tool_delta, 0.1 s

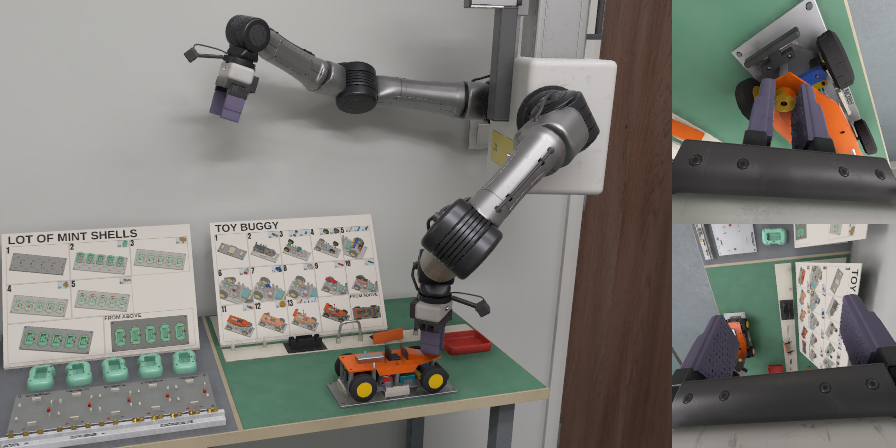R -236 163 1558, -29 95 -12, -37 0 93, 94. L 215 625 1404, 0 100 0, -43 0 -90, 19. Base. Camera 1496, 1 25 97, 100 -2 0

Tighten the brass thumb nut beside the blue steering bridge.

R500500500 L499499501500500555491 B500500500
